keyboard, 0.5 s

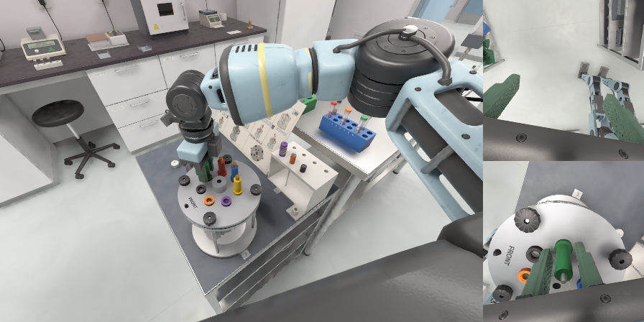R -90 384 332, 1 100 0, 28 0 96, 30. L -457 232 28, 0 100 0, 96 0 27, 110. Base. Head -16 46. Camera 618, 0 72 69, 100 0 0

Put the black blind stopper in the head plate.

R> r28
